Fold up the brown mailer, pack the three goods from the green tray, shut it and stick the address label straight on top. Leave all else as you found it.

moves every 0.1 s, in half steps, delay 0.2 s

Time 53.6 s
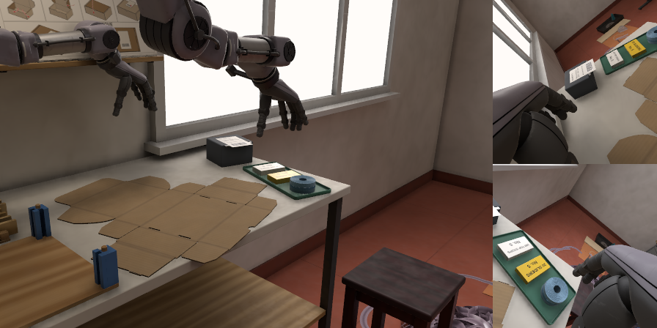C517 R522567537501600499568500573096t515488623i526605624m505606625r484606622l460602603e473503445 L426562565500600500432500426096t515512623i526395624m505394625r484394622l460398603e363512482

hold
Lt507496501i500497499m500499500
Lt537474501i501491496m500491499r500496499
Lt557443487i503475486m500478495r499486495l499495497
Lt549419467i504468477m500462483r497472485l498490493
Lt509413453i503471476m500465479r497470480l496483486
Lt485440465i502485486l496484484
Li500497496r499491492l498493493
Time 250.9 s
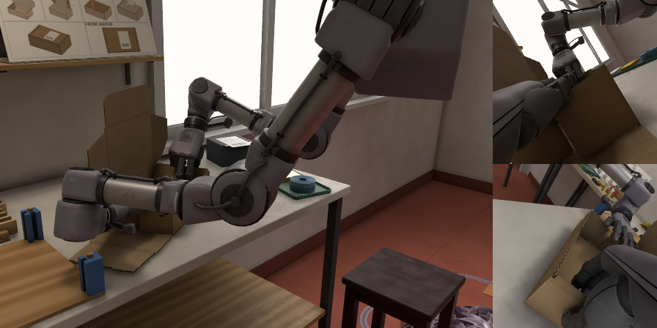C517 R467604539496600501472500404020t515535624i523570624m505570623r488544556l472540551e544570529 L446613488525581553486557419029t553395574i530357597m505346602r480355597l455374578e503566425

L508510500
hold
hold
Rt504534484i499490498m500493498
Rt503527489i500494499m500497499 Ll501502502
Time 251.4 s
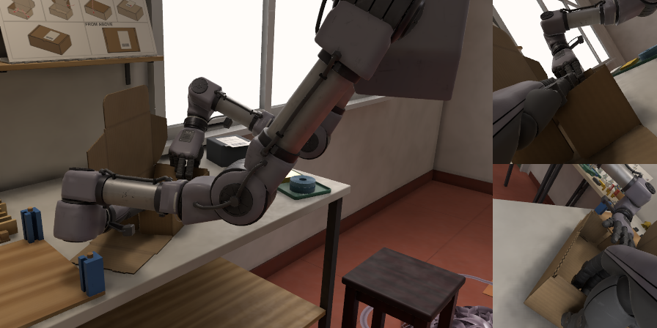C517 R467604539496600501472500404020t515535624i523570624m505570623r488544556l472540551e544570529 L446613488524581554485558420030t556396575i530357597m505346602r480355597l456377585e503566425

Rt502521493i500498500m500501500 L511512498
Rt502517495i500499500m500502501
Rt502515496i500500499m500503501 Lt500500499
Rt501513496i500501500m500503501
Rt501513496m500503500
Rt501512497i500501501 Lt501500500
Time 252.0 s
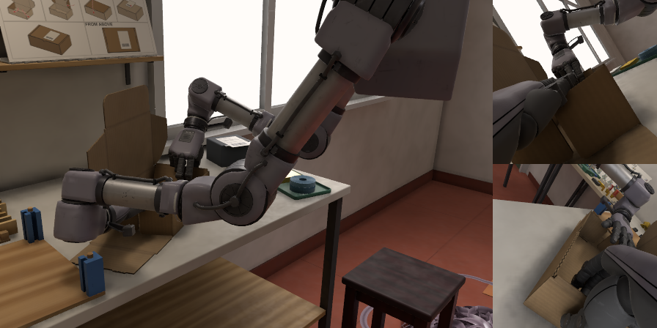C517 R467604538496600501472499404025t515533625i523572624m505573624r488543555l472540551e544570529 L446613488524581554485557419030t555396574i530357597m505346602r480355597l456378585e503566425

Rt501511497m500502500 Lt500500501
hold
R518538504t501511497 Lt501500500
R518532504495504493500t502516495i500497499m500498500r500499503l500500501 Lt502501500
R518520500499502494500t503524492i499493499m500494499
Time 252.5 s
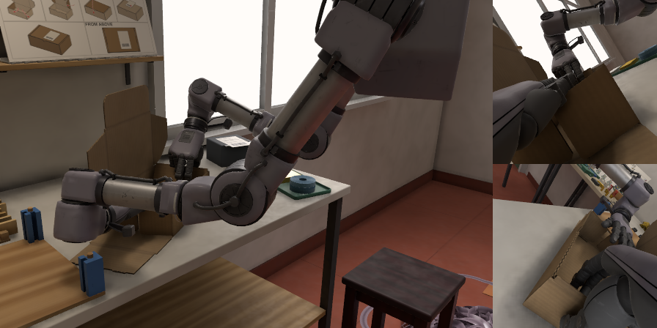C517 R467605538496600500472499404029t515532625i523575625m505576624r488543554l472540551e544570529 L446613488524581554485557420030t555396575i530357597m505346602r480355597l456378585e503566425

R518514500499500496500t503528489i499490498m500492498 Ll500501502
Rt503528489m500493498r500500502 L510512500t499499500
R513512499493502494500t503523491i500493499m500497499r500500501l500500499
R510508500491504494500t502518493i500496499m500499500 L511512498l500501501
R508504502491506494500t502514496i500499500m500502501 Lt497499500l501502502
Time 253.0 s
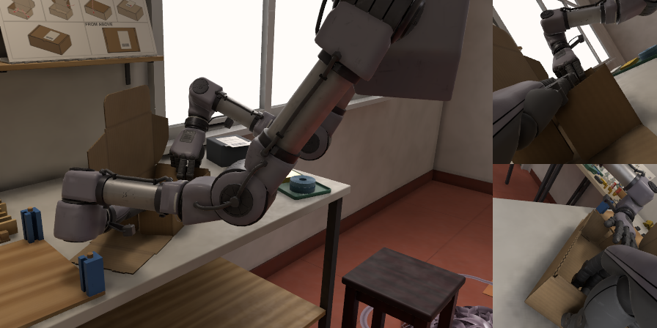C517 R468604538497600503472502404023t514535624i523573625m505572623r488543555l472540552e544570528 L446613488523581554485558420030t556396575i530357597m505346602r480355597l455377584e503566425

R505500503491504494500t502511497i500501500m500504501
R505498505493504494500t502508498i500501501m500504501 Lt501500500
R503500503t503506498i500501500r500499501l500500501 Lt503501500l501502502
Rt502504499r500498502l500499502
Rt502505499i500498500 Lt502501500
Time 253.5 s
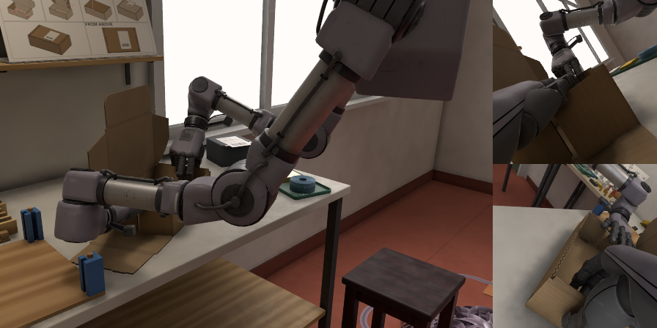C517 R469603539501600499470499405026t514535624i523576626m505577625r488544556l472540551e543570531 L447613488524581554485558420029t555396574i530357597m505346602r480355597l456378585e503566425

Rt502509497i500495499m500498499 Ll501502503
R504506501t503520492i499490498m500492498r500499502l500500501
R505510503498500500500t505533484i499483496m500486496 Ll500501502
R505512505t506539478i498481495m500484495r500500501l500501499 Ll500500501
Rm500488496r500500499 Lt501500500
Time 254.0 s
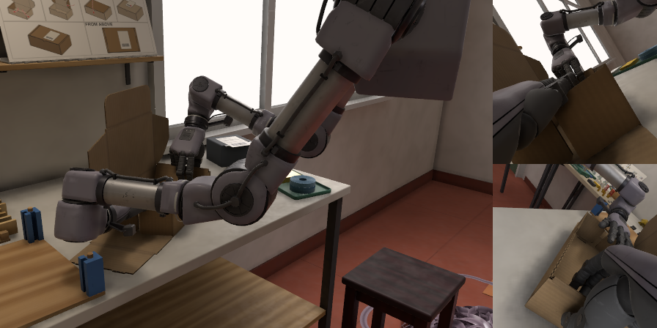C517 R469603539500600498470498405021t515537624i523572624m505573624r488543557l473539553e544570531 L446613488524581554485558420030t556396574i530357597m505346602r480355597l456379586e503566425

Rt506540478i499483496m500487496l500501498 Ll501502502
Ll501504504
L508512500t499500500l500502501
Ri499484495 L510512500t498500500
Ll500499498
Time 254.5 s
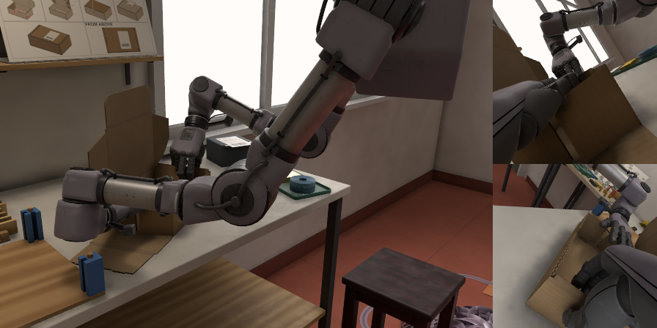C517 R469603539500600499471499404017t515538624i523570625m505571624r488544557l472540551e544570531 L446613488523581554485558420030t557396574i530357597m505346602r480355597l456380588e503566425

Rr500499499 L508512500l500499498
L508510500t503500500l500499497
Lt501500500l500499497
Ll500499497
R505516503t505533483i499487496m500492497 Ll500500497
R505526503t504529486i499490497m500494498 Ll500499496
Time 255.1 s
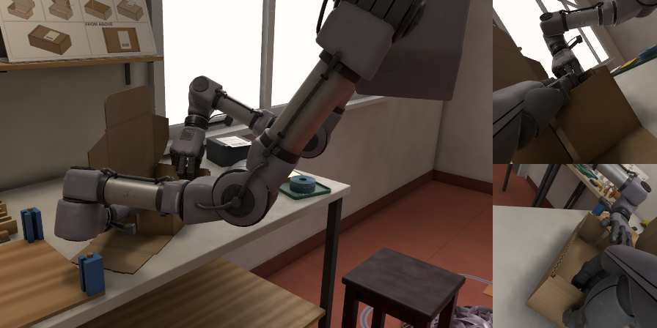C517 R469603539500600499471499404017t515538624i523570625m505571624r488544557l472540551e544570531 L446613488523581554485558420030t556397574i530357597m505346602r480355597l456379587e504567425

R508536502t503525489i499492498m500495498 Ll500501498
R510542502t503523491i500494499m500496499 Lt499500500l500500499
R512544503t502522491i500495499m500497499 L506508499l500500501
R512540503t502521492m500498500 L506508499t501500500
Rt502520493i500496500m500499500 L506510499l500500502
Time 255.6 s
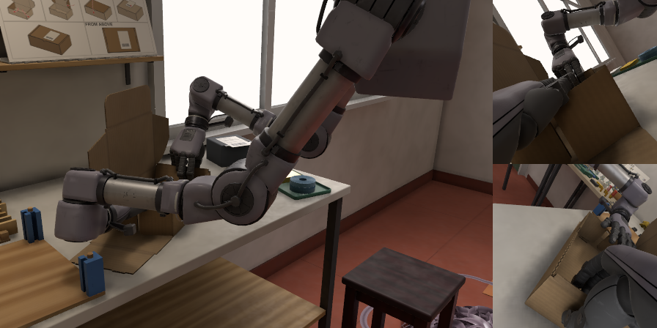C517 R468604539498600500471499404018t516537624i523570624m505570623r488544556l472540551e544570530 L447613488525581553486557419029t554396574i530357597m505346602r480355597l456378584e503566425

Rt502519493 Lt501500501
hold
Rt501518493i500496499m500499500
Ll500502502
Lt500500499l500502503
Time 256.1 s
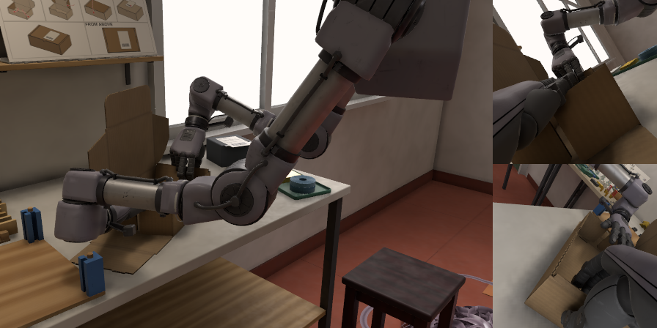C517 R468604539498600500471499404019t516536624i523570625m505571624r488544556l472540551e544570530 L447613488524581554485558420030t556396575i530357597m505346602r480355597l456377584e503566425

Rt501518494 Lt501500500
Rt503528488i499491498m500494498r500499501 L509510498t501500500
Rt505540479i499484496m500488496 Lt501500500
Rt505540478m500487496
Rr500499500 Lt499500500
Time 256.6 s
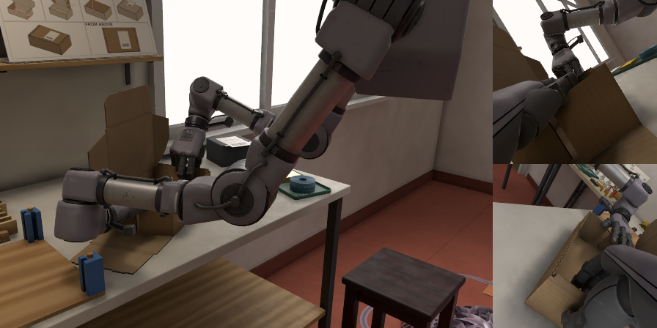C517 R468604539498600500471499404017t516537624i522569624m505570623r488544556l472540551e544570530 L446613488523581554485558420030t556396574i530357597m505346602r480355597l456377585e504566425

Ll501502503
Rt505540477
Lt501500500l501503503
Lt500499500l501504504
Lt501500500
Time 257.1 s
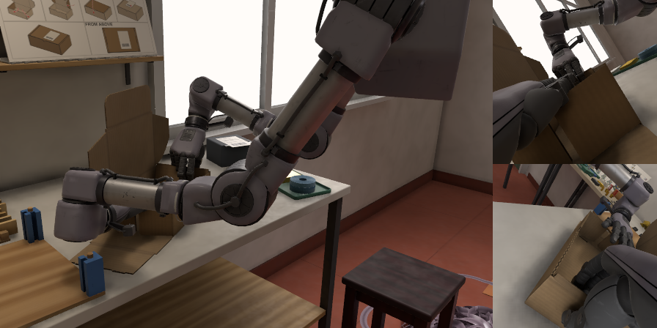C517 R468604539498600500471500404016t515537624i522568624m505569623r488544556l472540551e544570530 L446613488523581554485558420030t555396574i530357597m505346602r480355597l456378586e504567425

L508510500l500500499
Ll500499499
Rt504534483i499489497m500492497 Lt501501500
R512540503t503527488i500494498m500496498r500499499 Ll500501502
Rt502520492i500497499m500500499 Lt499500500l500501501
Rt501517494i500499500m500501500
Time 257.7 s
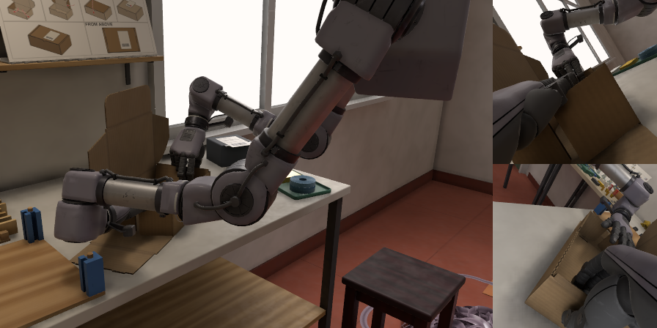C517 R468604539498600501471500404017t515537624i522569624m505569623r488544556l472540551e544570530 L446613488524581554485558420030t555396574i530357597m505346602r480355597l456378585e503566425

Rt501515495i500499500m500502501r500499500
Rt501513496i500500501m500502501 Lt499500500
Rt501512497m500503501 Ll500501502
R513540505t500511497i500501500
Rt500511497 Lt501500500l500501502
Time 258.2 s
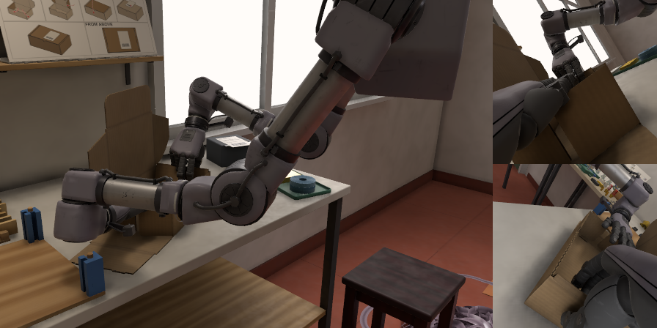C517 R468604539497600500471499404022t515535625i523572625m505573624r488544555l472540551e544570530 L446613488524581553485557419029t553396574i530357597m505346602r480355597l456377585e503566425

Rm500501500 Lt502500500
Rt501511497 Ll501502502
R513536505t500508498i500499500 Lt502500500l501504504
R516524503497502493500t500502499r500500501 Lt501500500l501503502
R516514501501500496500t500499500i500501500 Ll500501500
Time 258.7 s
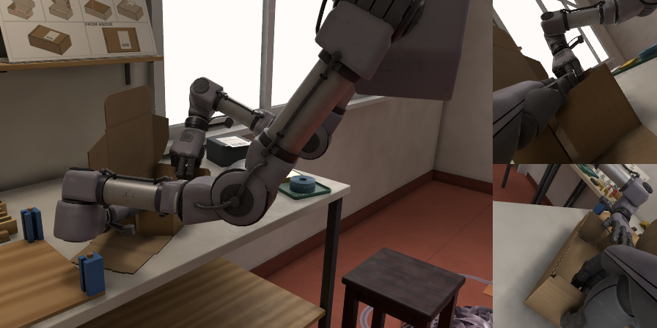C517 R468604539497600500471500404025t515534625i523573625m505574624r488543554l472540551e545570530 L446613488523581554485557420030t556396574i530357597m505346602r480355597l456379587e503566425

L510510500t501500500l500499499
R512512501
R508508502495504495500i500499500 Lt501501500l500499500
R505504503495504495500t500501500 L508512500t499500500
R503502503495504495500 Lt498499500l500502502
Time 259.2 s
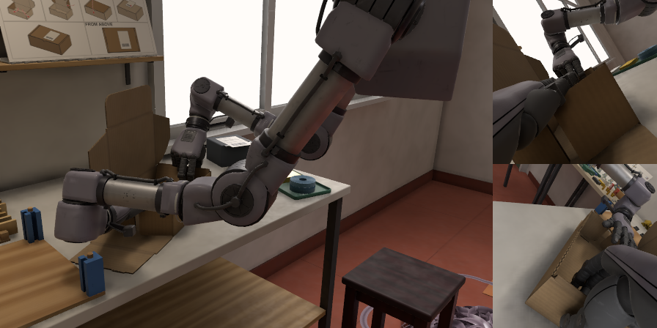C517 R469604539498600501471500404027t515532625i523575625m505575624r488543554l472540551e545571529 L447613488524581554485557420031t558397574i530357597m505346602r480355597l456377584e503567425

R501500504495504497500i500498500 Ll501503503
R501500504r500500499 Lt498499500l501503503
Rr500500499 Lt498500500l501502503
Rt501502500 Lt501501501l501502503
Ri500497500 Lt501501501
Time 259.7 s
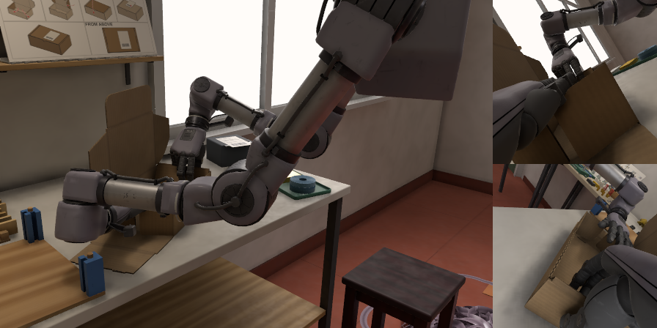C517 R469603539500600498469498405027t515532625i523575625m505575624r488544554l472540551e544570531 L447613488524581554485557420029t554395574i530357597m505346602r480355597l456378585e503566425

Rt501509497i500496500m500498500r501496512l501497508 Ll500501502
R503506503t502524490i499489498m500490498r500497510l501498507 L508512500t501501500
R505510505t504537481i499481495m500483495r500499505l500499503 L508512500
R505514503498500498500t505538478i498481494m500482493r500501500l500500498 Ll501503504
Rt505538479i499482495m500484494r500501498l500500498 L509512498t500500499l501504504
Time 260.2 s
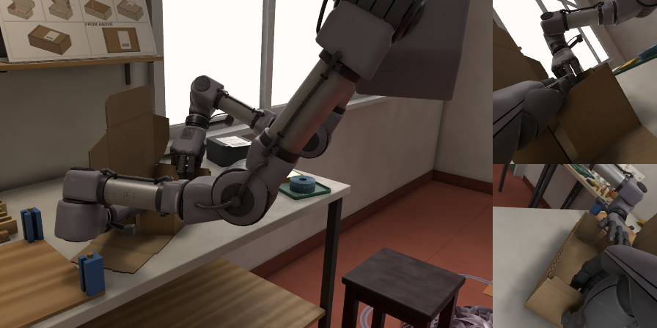C517 R469603540499600498469498405017t515538623i523569625m505570624r488541559l473538557e545570531 L446613488524581554485558420030t554396575i530357597m505346602r480355597l456378585e503566425

Rl500500498 Lt501500499l500502501
Ri499484495r500500499l500501498 L508512500t502500500l501503502
Rr500499499 Lt502500500l500499499
Rl500501498 L508508502l500499499
Lt501500500l500499499
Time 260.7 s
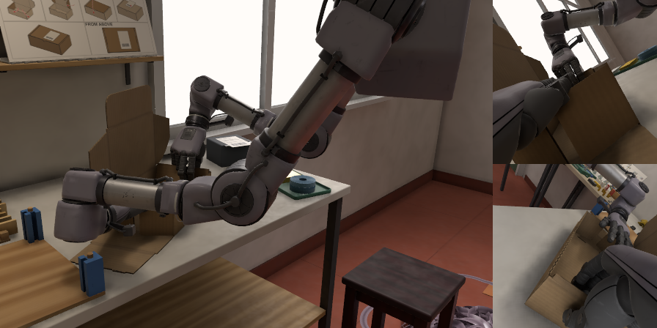C517 R469603540499600499469499405014t515539623i522568624m505568624r488545558l473539554e544570531 L447613488524581553485557419030t556396574i530357597m505346602r480355597l456380587e503566425

L506510501
Rr500499499l500501498
Lt502501501l500500501
hold
R504512499
R506510499498502498500 Ll500500501
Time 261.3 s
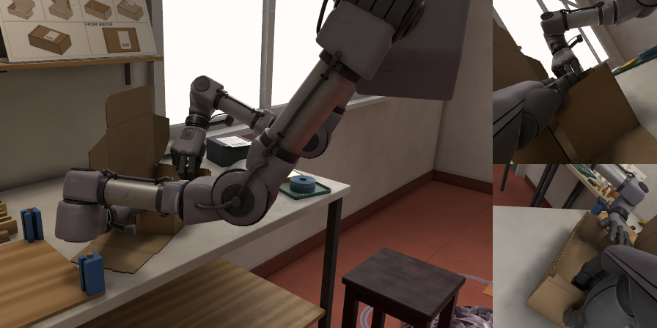C517 R469603540500600499469499405014t515539623i522568624m505568624r488545558l472540551e544570531 L447613488524581554485557420031t558397574i530357597m505346602r480355597l455377584e503566425

R507510497
R507510495498500498500 Ll500502502
Lt498499500
Lt497499500
Ll500501500
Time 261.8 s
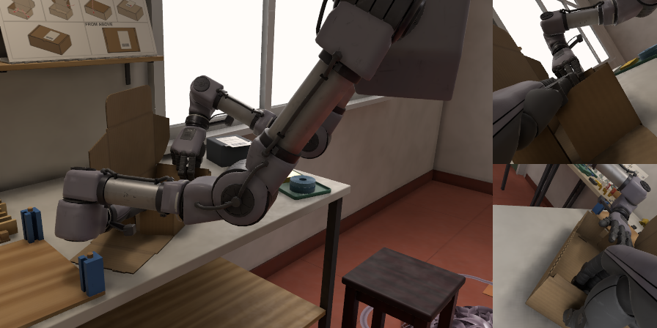C517 R469603540500600500470500405014t515539623i522568624m505568624r488545557l472540550e544570531 L446613489523581554485558420031t558397575i530357597m505346602r480355597l456378586e504567425

L507512495t499499500
L505500497500500498500
L507490495499500496500l500500499
L509478496497500493500t497499500l500499498
L507458495
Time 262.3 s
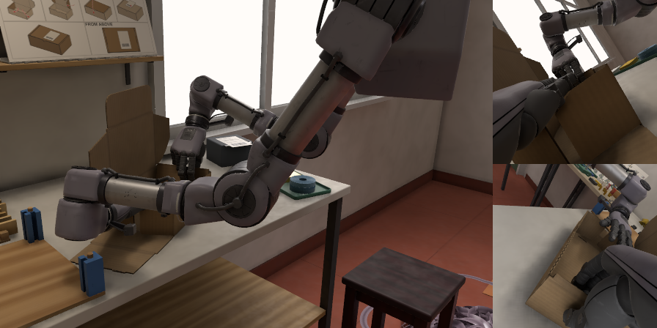C517 R469603540500600500470499405014t514539623i522568624m505568624r488545557l472540550e544570531 L447612488523581554485558420030t556396574i530357597m505346602r480355597l456381589e504567425

L504448493498498498500t501500500
L507454477494486499500t502501500
L511466457487474501500
L517472449485470503500t499499500
L515470448485468503500
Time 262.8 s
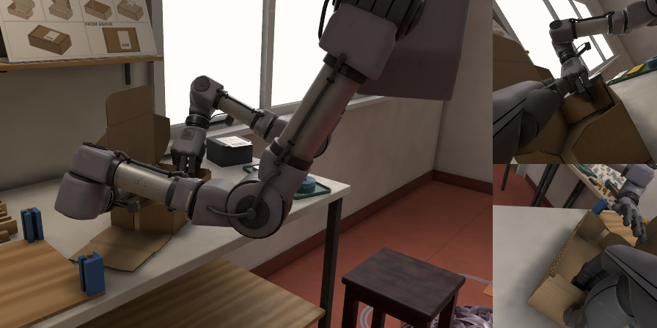C517 R469603540500600499469499405013t514539623i522568624m505568624r488545557l472540550e544570531 L448600483519584551494553415030t556397575i530357597m505346602r480355597l456381589e513572419

L515470452485468503500
L516470454485468503500t501500500
L516472454485470503500
L516472454485470505500
L515472458485470505500
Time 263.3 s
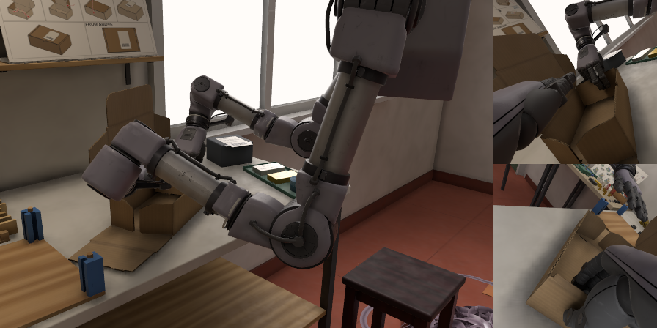C517 R469603540500600499469499405013t514539623i522568624m505568624r488545557l472540550e544570531 L452592470502591541520540410030t556396574i530357597m505346602r480355597l456381589e529576407

L517470459483468504500
L517470461483468502500
L514474464485472503500
L509486477491482502500
L504496491496494501500
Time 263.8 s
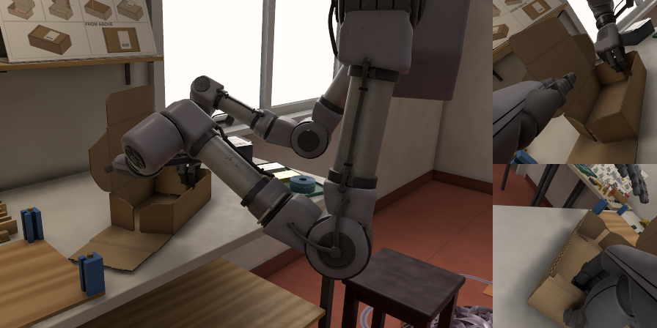C517 R469603540500600500469499405013t514539623i522567624m505568624r488545557l472540550e544570531 L455584458489596526544528415030t556396574i530357597m505346602r480355597l456381589e540577405

Rt506535480r500499499
hold
hold
hold
L502500500
hold
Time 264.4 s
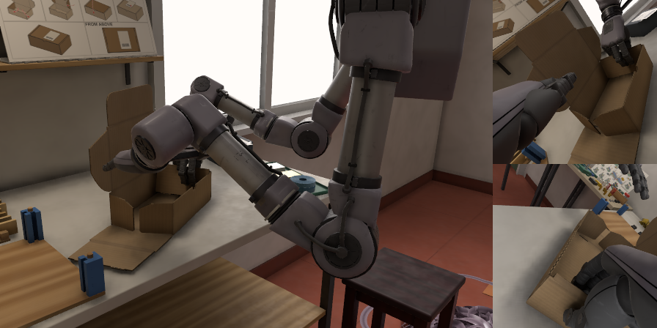C517 R469603540500600500470500405013t515539623i522567624m505568624r488544557l472540550e544570531 L455583457487596524546527416030t556396574i530357597m505346602r480355597l456381589e541578406

hold
hold
Lt499500501i499504504
Lt502508506i497524521m500522517r501509508l500499499
Lt498521512i494555531m500570522r505547523l504519512
Lt488535512i492576523m500600490r508590504l513559511
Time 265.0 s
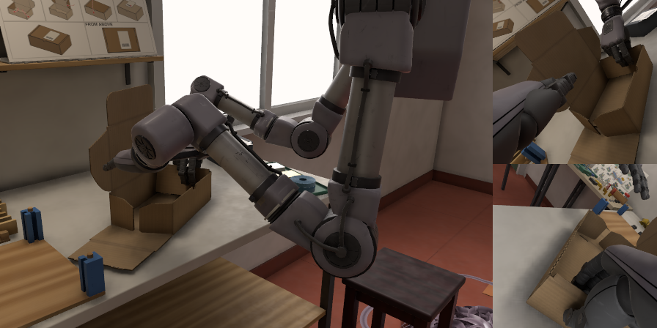C517 R469603540500600500470500405013t515539623i522567624m505568624r488544557l472540550e544570531 L455583458487596524546527416025t556397576i529364605m505351607r480358600l456381589e541578407

Lt474544505i493570506m500579458r507588465l516577481
Lt471539496m500537453r504551447l511556458
Lt478527496l504521462
Lt490511496m500501492r500502487
Lt496503497i500502500m500501497l500500495
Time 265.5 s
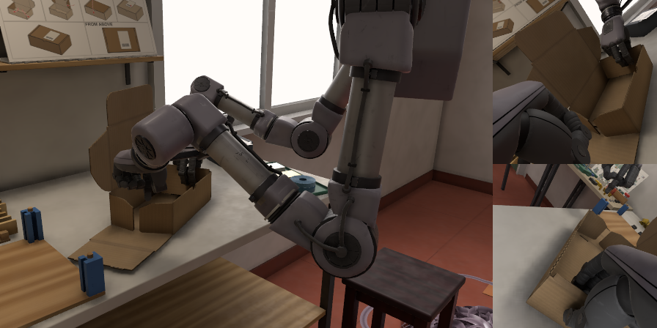C517 R469603540500600500470500405013t515539623i522567624m505568624r488544557l472540550e544570531 L455583458487596524546527416000t524454583i521451625m505456576r489459568l473463562e541578407

R503508497 Lt498502497i500502500
R499508496 B498500499
R493508496 Lt499501499 B495501498
R488508497498500500500 B493501497
R484508499498498500500t506534481i499483494 B492501496
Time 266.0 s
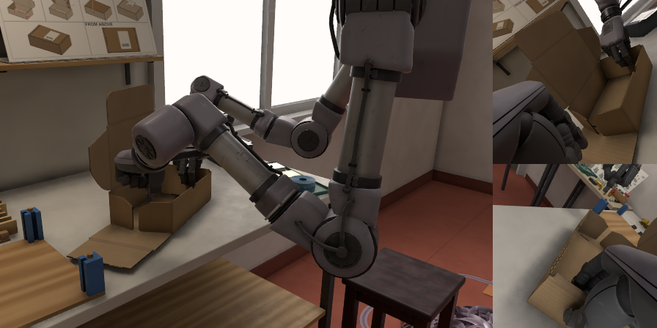C517 R469603540500600500469500405013t515540623i522567624m505568624r488544557l472540550e544570531 L456583458487596524546527416000t521456580i520454624m505457574r489460566l473463560e542578406

R480508500 B490502496
R475508501 B488503495
R473508500498498498500 B486503494
R471508500 B486502494
R471508502498498500500 B485502494
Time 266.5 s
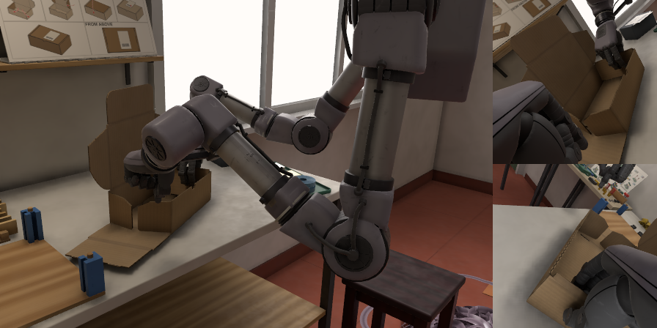C517 R469603540500600500470500405012t515540623i522567624m505567623r488544556l472540550e544566530 L461583457488596524545527415000t521456580i520454624m505457574r489460566l473463560e546578404

R471508502498498500500 B485503494
R469508501 B485503493
R471508500498498498500 B486502493
R473508500 B486502494
R475508501498498500500t505533482m500486493 B487502495
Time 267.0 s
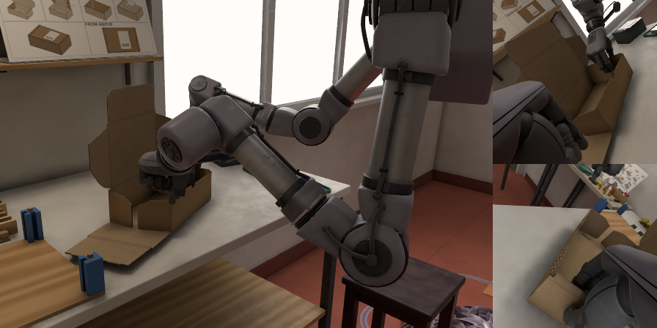C517 R469603540500600500469500405012t515540623i522567624m505567623r488544556l472540550e545560529 L469583456488596524542527414000t521456580i520454624m505457574r489460566l473463560e552578401

R478508499 B488502495
R482508498498498498500 B490502496
R486508499 B492502496
R493508496 B494501497
R497506497 B496501498
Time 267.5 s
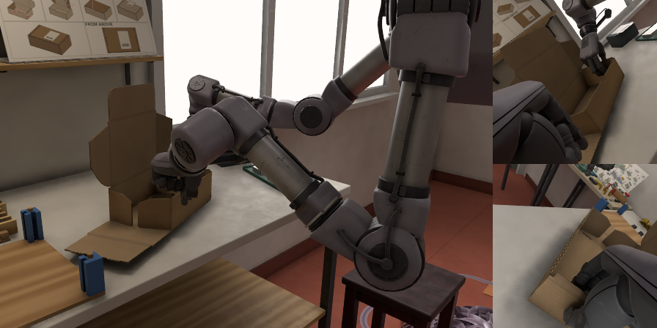C517 R470603540500600500469500405011t515540623i522567624m505567623r488544556l472540550e545554528 L474583454489596525541527413000t521456580i520454624m505457574r489460566l473463560e556578398

hold
hold
L500500500
hold
hold
